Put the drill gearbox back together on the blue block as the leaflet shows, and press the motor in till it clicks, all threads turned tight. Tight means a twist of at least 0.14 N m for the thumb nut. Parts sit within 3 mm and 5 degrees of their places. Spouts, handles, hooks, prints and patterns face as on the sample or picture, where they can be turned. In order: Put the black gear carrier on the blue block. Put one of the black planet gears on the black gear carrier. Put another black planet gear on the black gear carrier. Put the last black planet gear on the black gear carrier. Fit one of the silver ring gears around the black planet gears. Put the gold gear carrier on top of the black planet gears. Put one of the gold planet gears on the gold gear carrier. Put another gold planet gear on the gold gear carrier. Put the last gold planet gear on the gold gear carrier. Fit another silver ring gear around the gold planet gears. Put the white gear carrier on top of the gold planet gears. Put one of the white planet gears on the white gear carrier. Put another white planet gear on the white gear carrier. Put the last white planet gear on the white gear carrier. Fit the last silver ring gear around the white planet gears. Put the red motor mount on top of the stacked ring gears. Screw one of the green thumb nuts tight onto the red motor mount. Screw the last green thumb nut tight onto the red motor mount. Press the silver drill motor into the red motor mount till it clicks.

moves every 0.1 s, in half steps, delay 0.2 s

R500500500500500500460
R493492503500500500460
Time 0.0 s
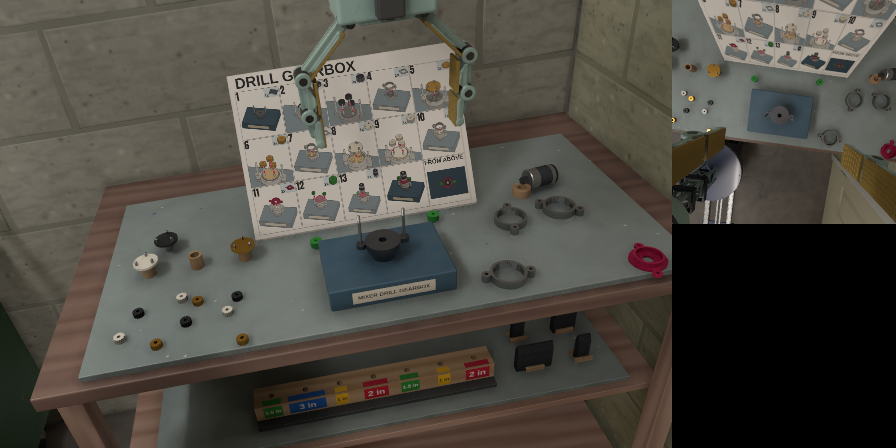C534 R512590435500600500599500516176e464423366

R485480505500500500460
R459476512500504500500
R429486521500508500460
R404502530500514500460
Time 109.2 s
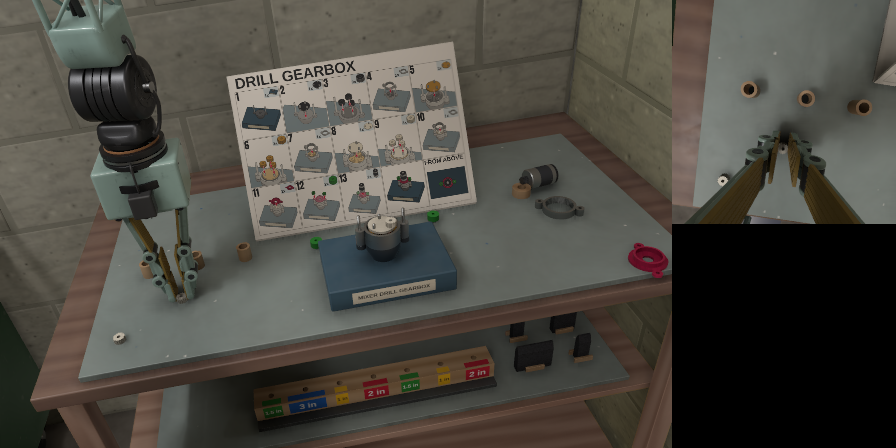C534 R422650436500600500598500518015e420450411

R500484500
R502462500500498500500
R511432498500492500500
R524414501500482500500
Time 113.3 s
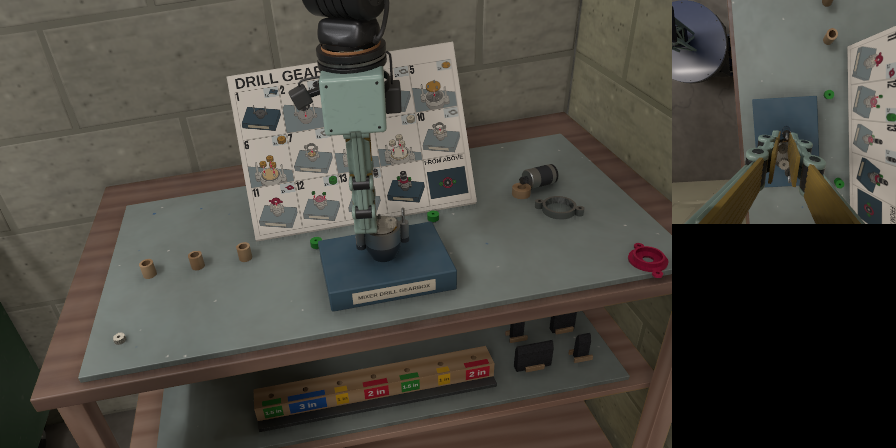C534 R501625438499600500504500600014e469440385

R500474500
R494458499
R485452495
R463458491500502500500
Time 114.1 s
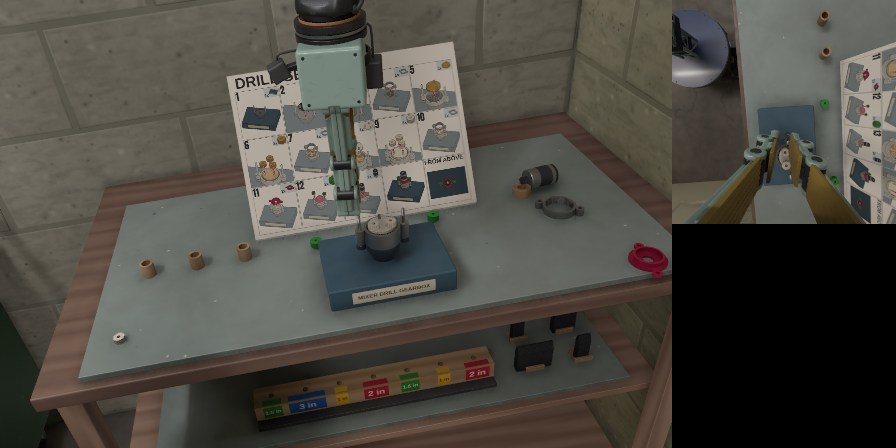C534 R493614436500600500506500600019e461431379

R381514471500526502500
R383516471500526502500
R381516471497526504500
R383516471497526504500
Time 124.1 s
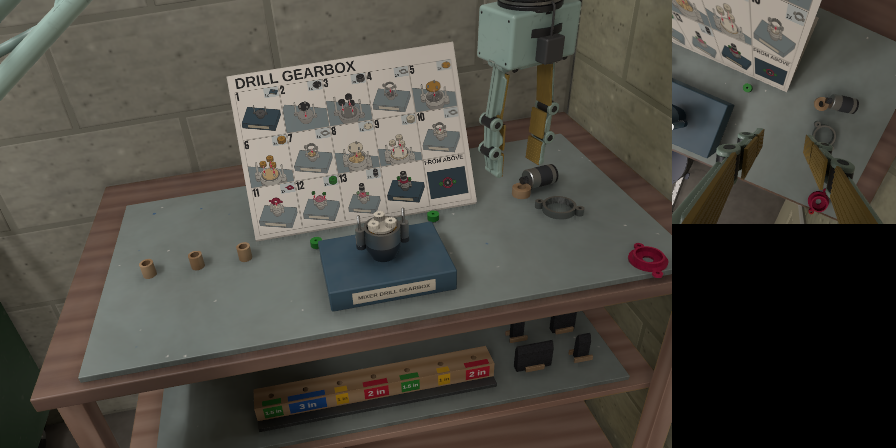C534 R567621468498600499590503543069e502476393

R564580525505490495500
R540582516505494495500
R517566507
R505546505
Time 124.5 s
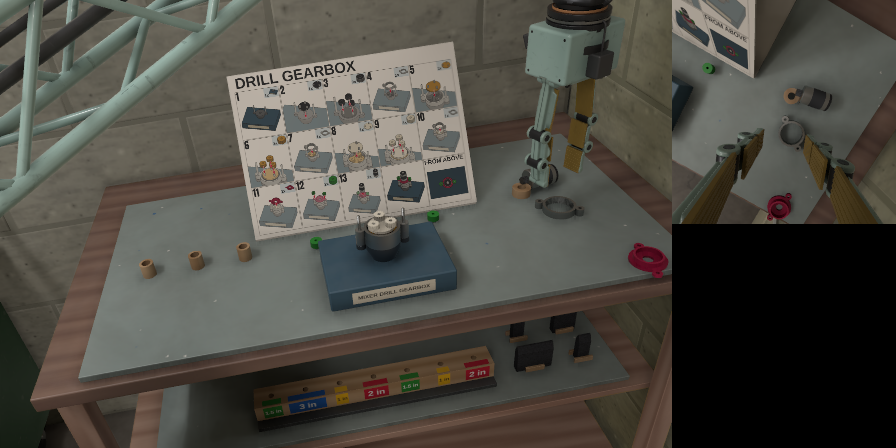C534 R584631474498600498586503551069e513501397

R502524500
R500508500
hold
hold
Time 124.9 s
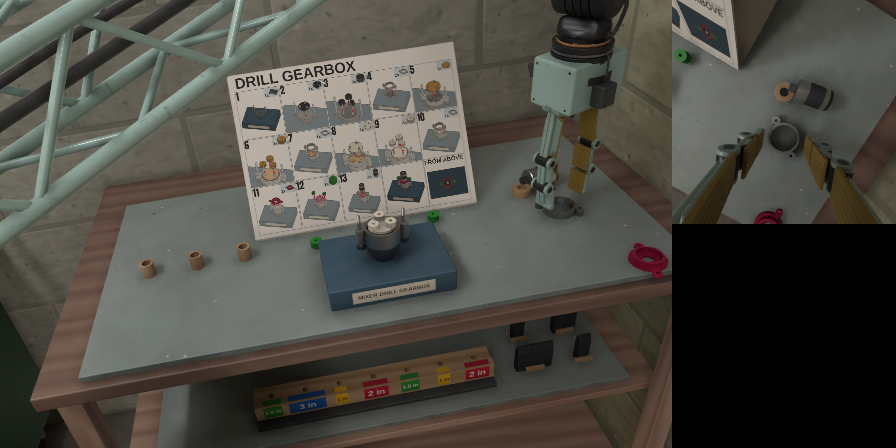C534 R588644475499600500585501553069e515508398

R500498502500500500500
hold
hold
R500514500
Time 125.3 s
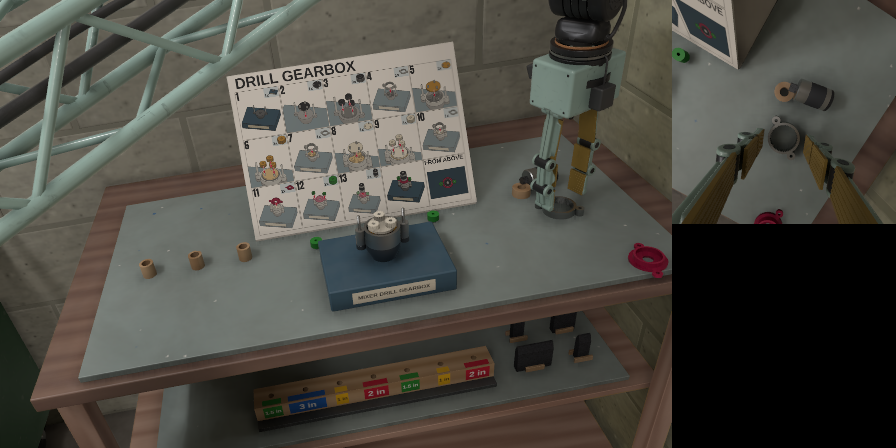C534 R588644475500600500585500553069e515507398

R500526500
R500528500
R498520500
R498512500
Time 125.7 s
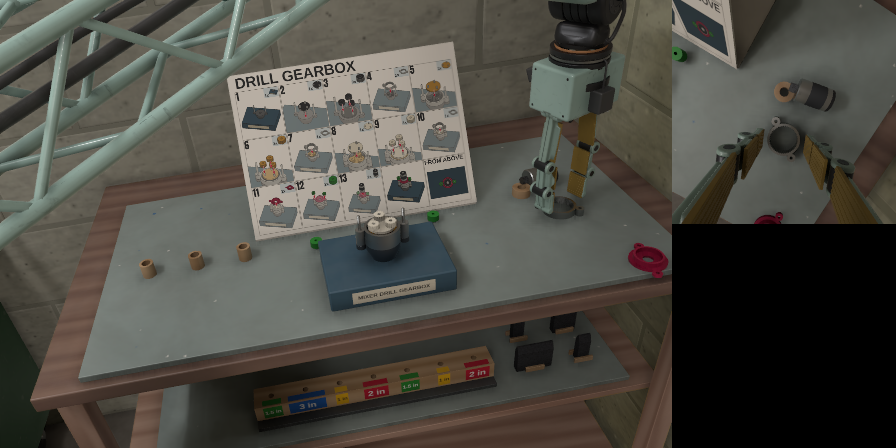C534 R587646475500600500585500553069e515509398

hold
hold
R500498500500500500481
hold
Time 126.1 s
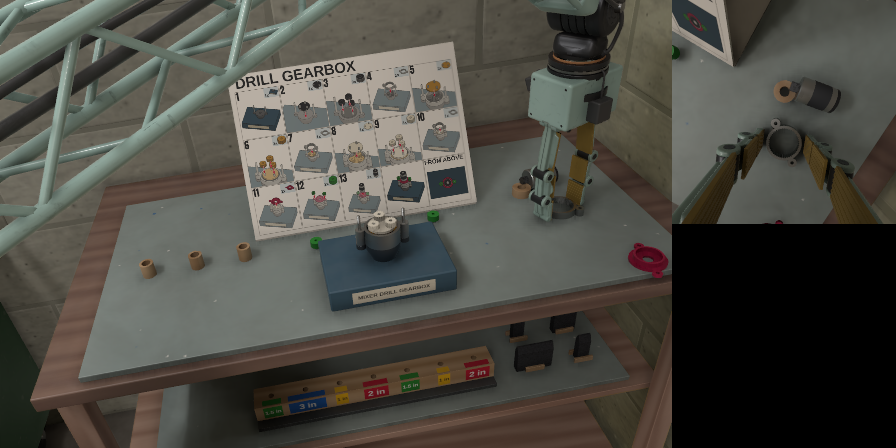C534 R587650475500600500585500553069e515511399

hold
hold
hold
hold
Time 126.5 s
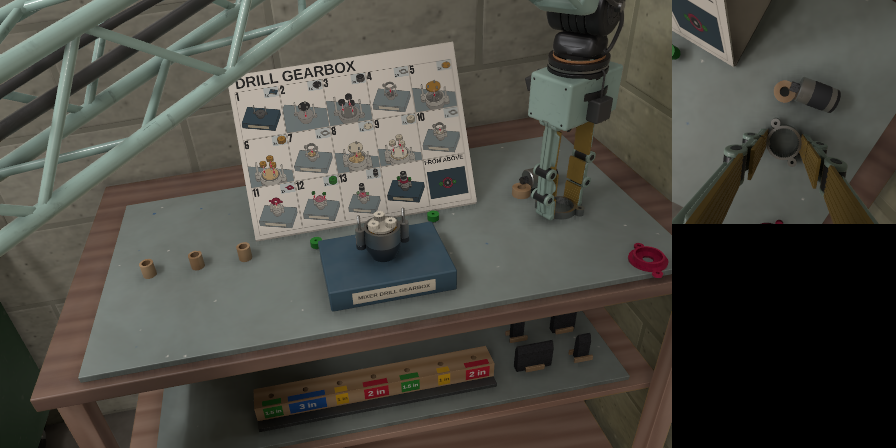C534 R587650475500600500585500553056e515511399

R500482500500500500492
R498460500
R491428496500496500500
R478410490500492500500
R451404478498484502500
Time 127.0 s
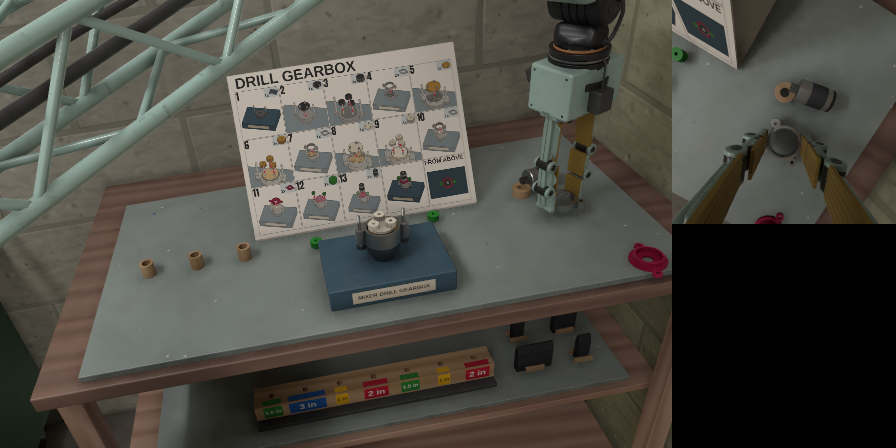C534 R587646475500600500585500553056e515508398

R429414468498478502500
R408438460498476502500
R395454453497474504500
R387470452495472503500
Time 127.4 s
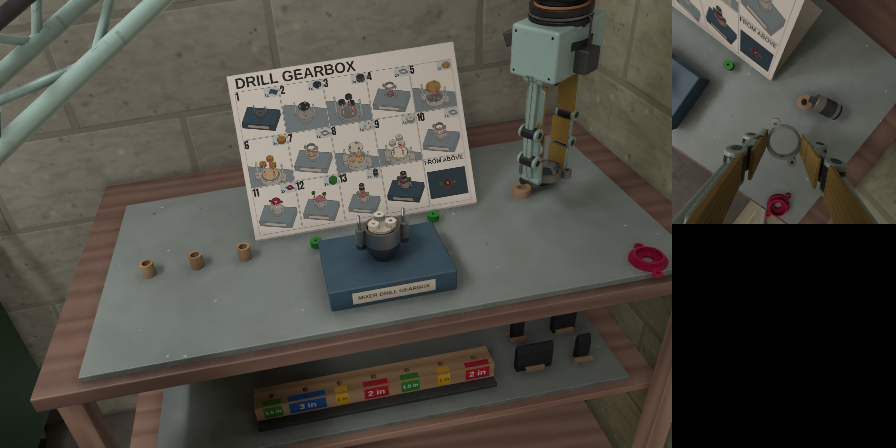C534 R578628471501600502579498562055e507485394

R385476451495472505500
R384476449495472505500
R386476449495472505500
R385476451495472505500
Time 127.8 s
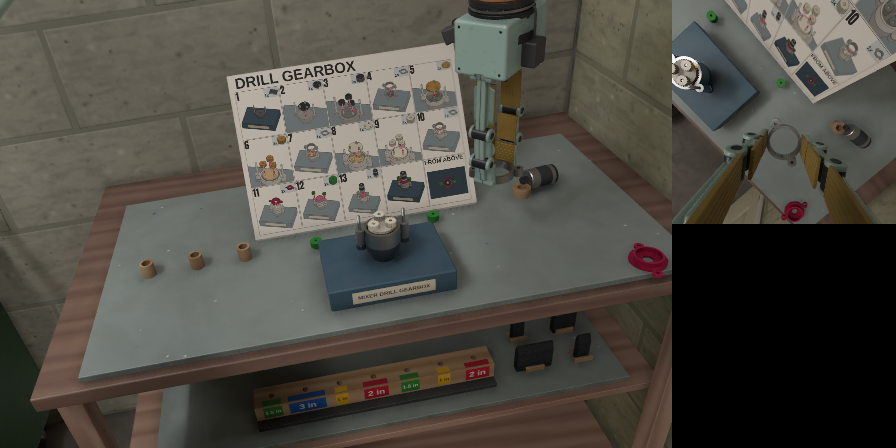C534 R551619460502600502563497578055e494461388

R385478451495472505500
R383482451495474505500
R387486452495478505500
R403500457495484505500
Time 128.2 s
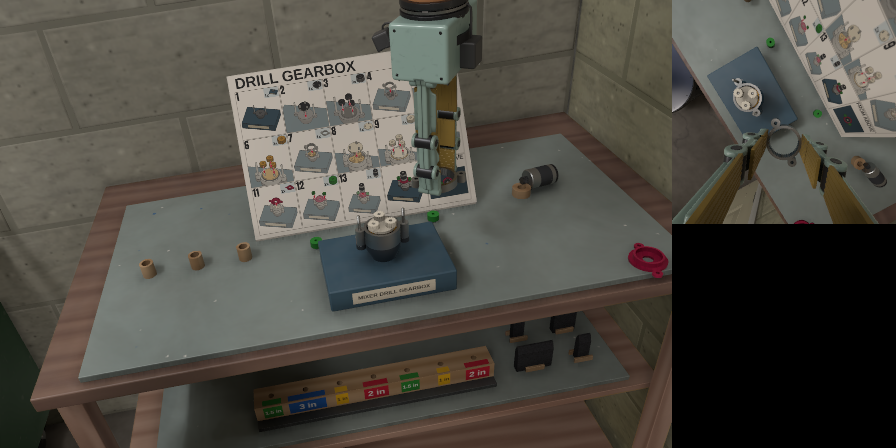C534 R527614449502600502545498589055e480445383

R423514467497490506500
R455526481
R481526492
R496518497
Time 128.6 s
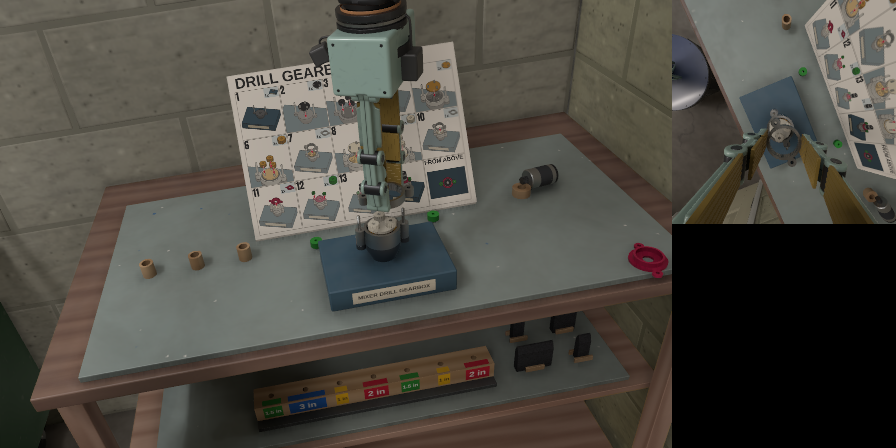C534 R508615441501600501536499593055e469436380

R500506500
hold
hold
hold
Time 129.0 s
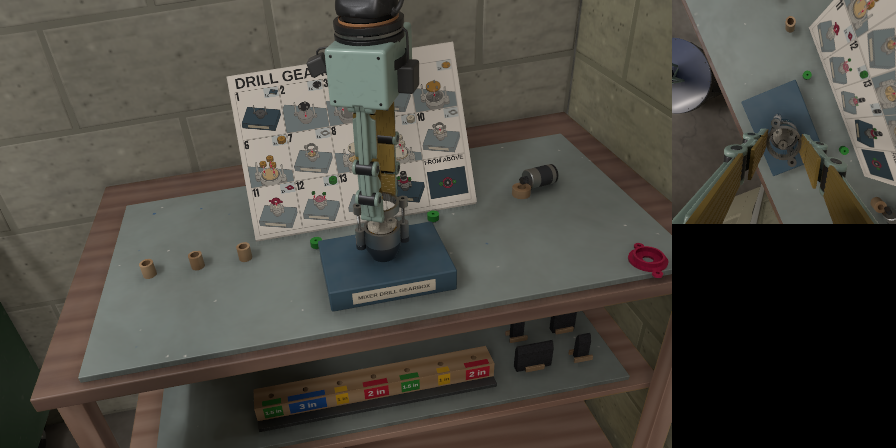C534 R507618440499600500536500593055e470437382

R498504500500500498500
R498506500
R498508500
R500508500
R500510502
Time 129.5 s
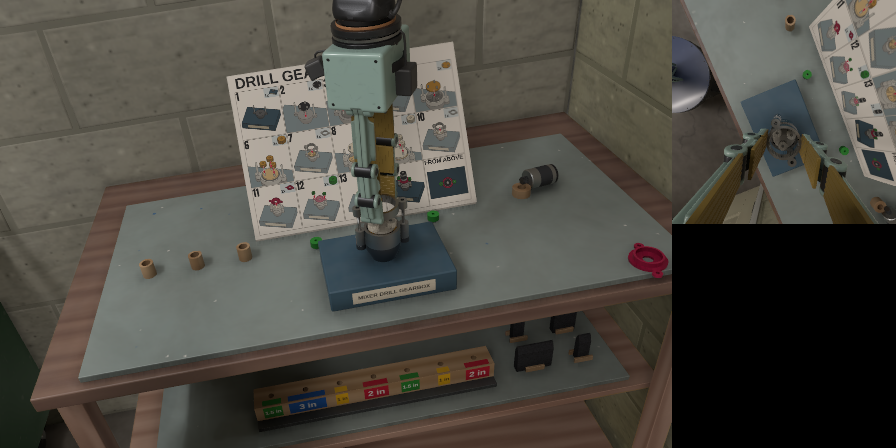C534 R506618440500600500536500593055e470438382

R500510500
R500508500
R500508500
R500508500
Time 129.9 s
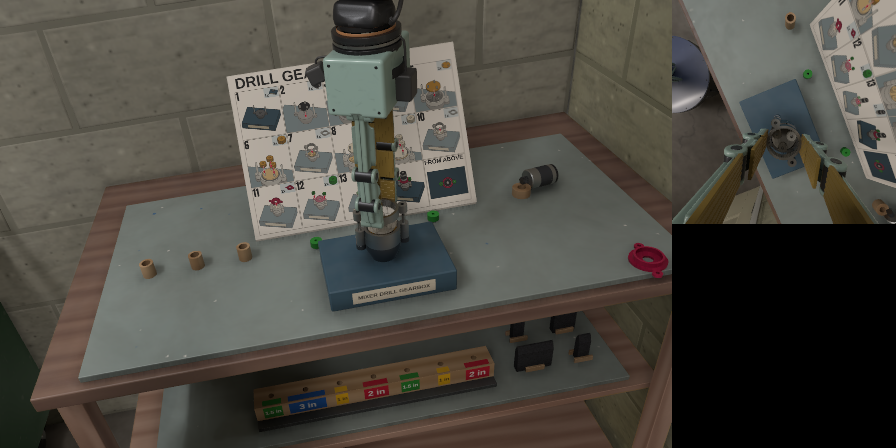C534 R506621440500600500536500593055e470439383

R500510500
R500508500
R500508500
R500508500
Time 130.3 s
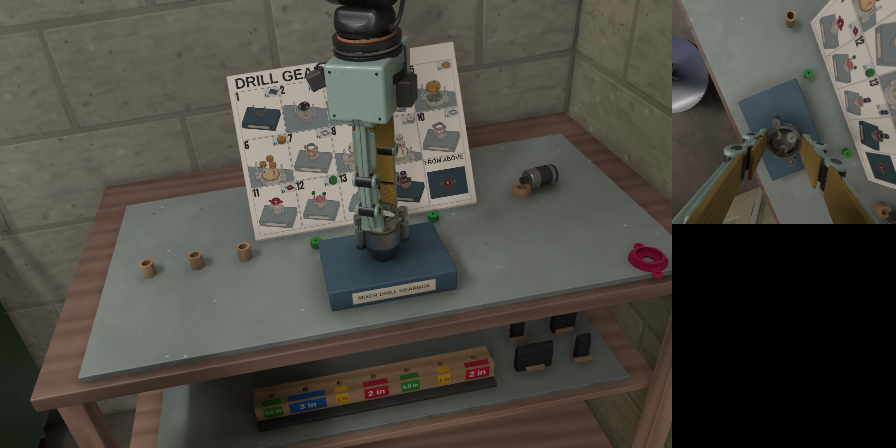C534 R506622440500600500536500593055e471440384

R500510500
R500510500
R500508500
hold
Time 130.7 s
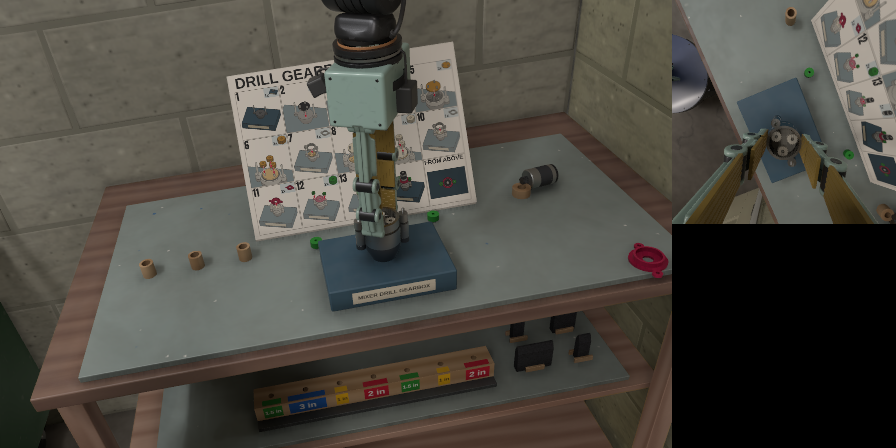C534 R506625440500600500536500593055e472441385

hold
R500502500500500500510
R500502500500500500506
hold
hold
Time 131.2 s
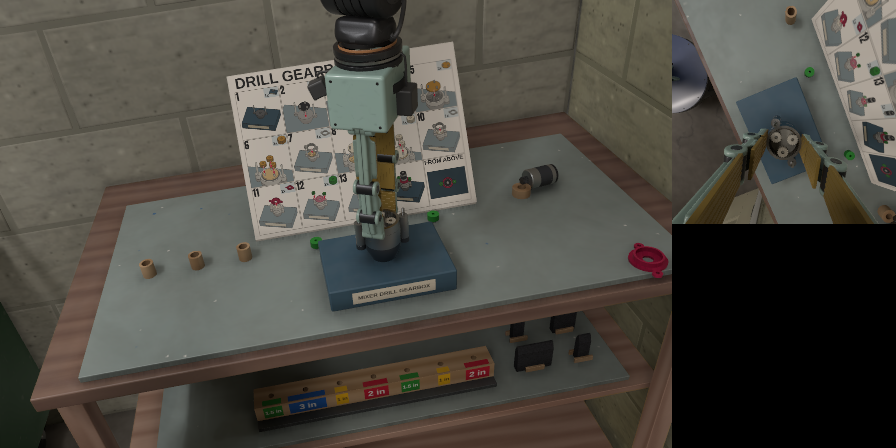C534 R506626440500600500536500593055e472442386

hold
hold
R500498500
R500484500
R502466500
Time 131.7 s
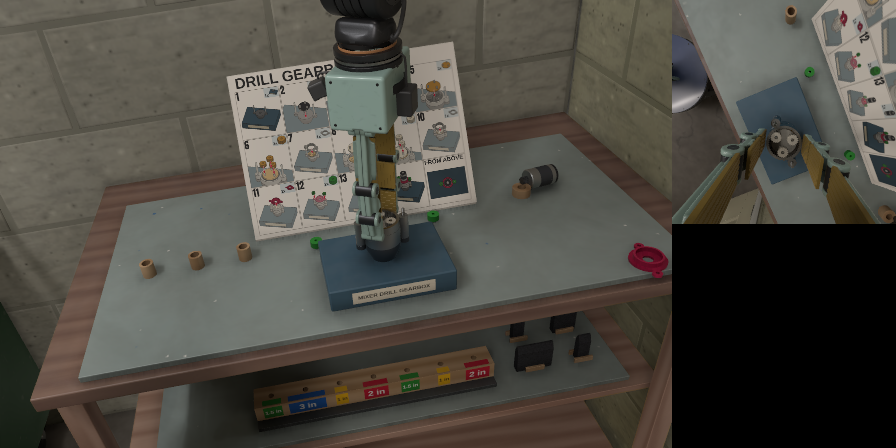C534 R506626440500600500536500593062e472442386

R510452500
R523448498498502500500
R551462498498504500500
R584480496500508500495
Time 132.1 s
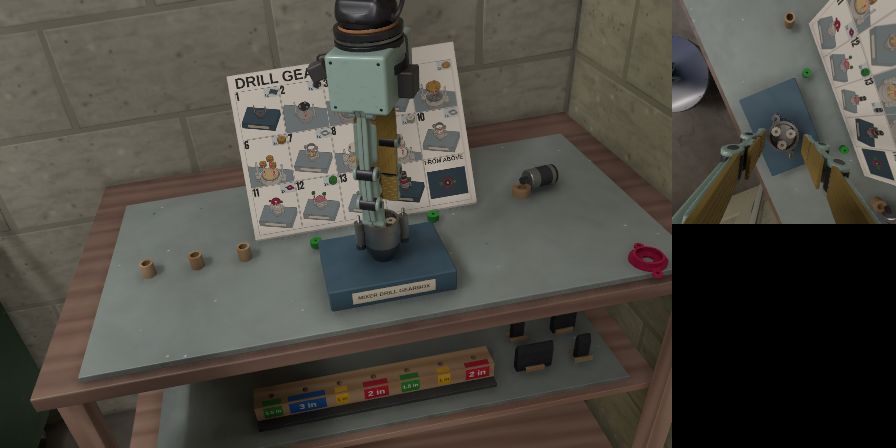C534 R507619440500600501536499593062e471438383

R611498495500516502500
R621508495500522500500
R623516495500524498500
R624518493500526498500
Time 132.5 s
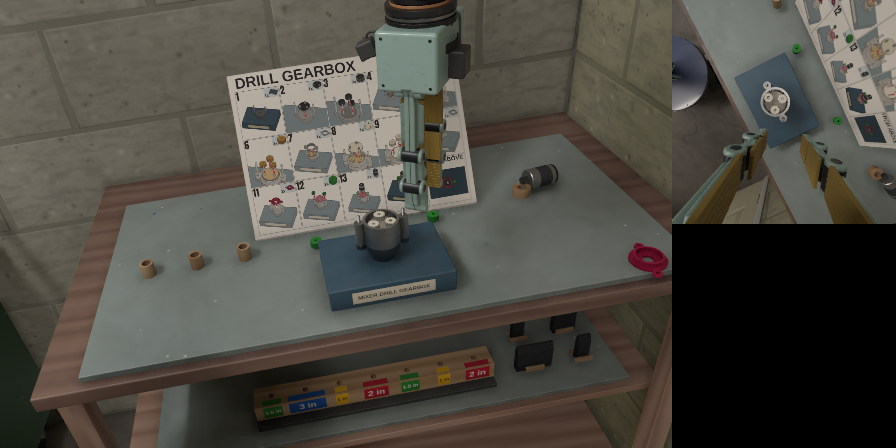C534 R527614439499600500544501590057e478439379

R624518493501526496500
R625518494501526496500
R623516495501526496500
R625518496501524496500
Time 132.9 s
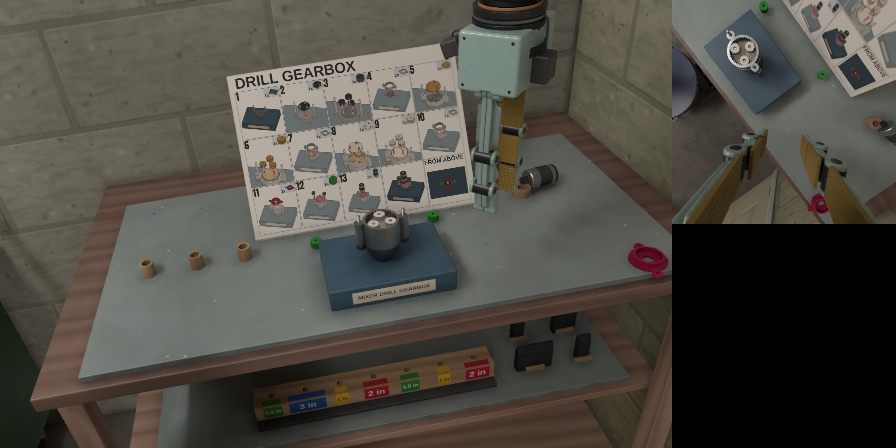C534 R550617438498600499558501581057e494450377

R623518495501524496500
R625518494501526494500
R625524494501526494500
R621530495501526494500
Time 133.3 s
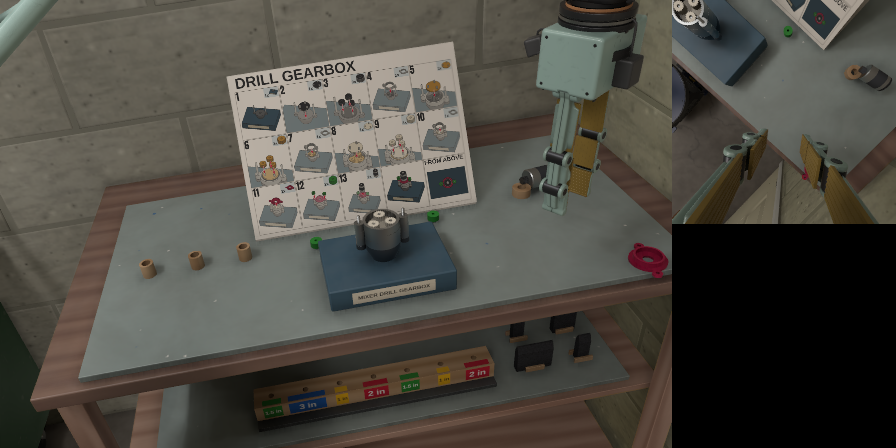C534 R576620437497600499572503569057e509463376

R609552495501522494500
R592570498503518494500
R564582498503512494500
R533578500501506494500
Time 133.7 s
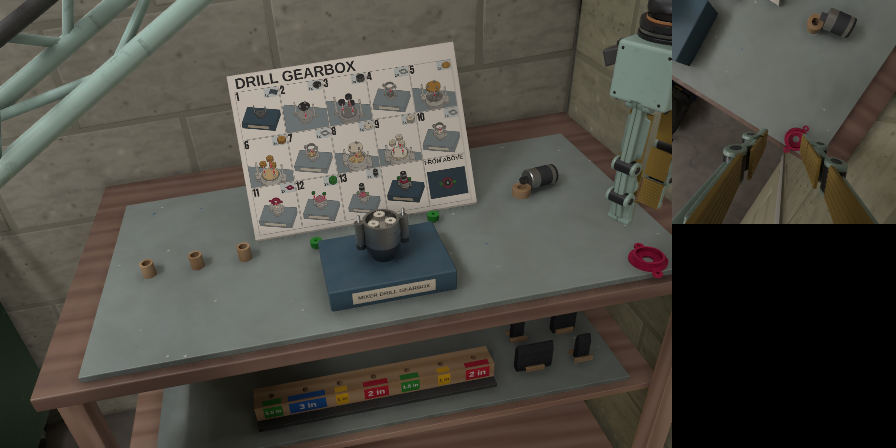C534 R601627436498600499584503555057e523482375

R512560500
R504540501
R500518500
hold
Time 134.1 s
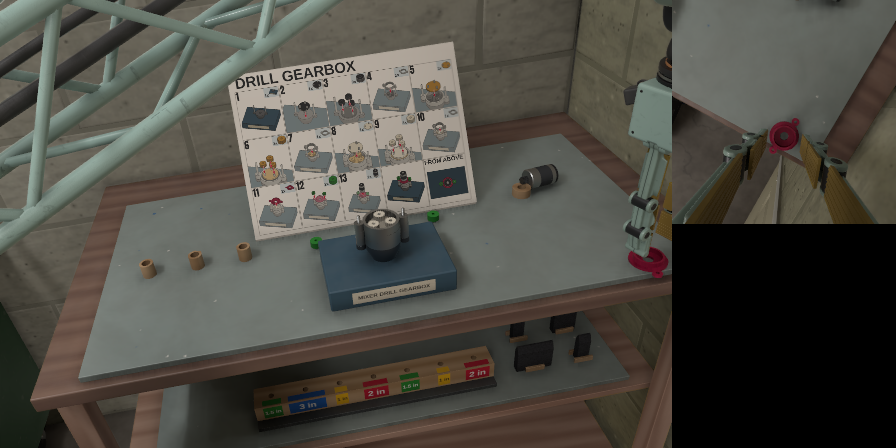C534 R610642436498600499587502550057e530497376

hold
hold
R500512500
R500522500
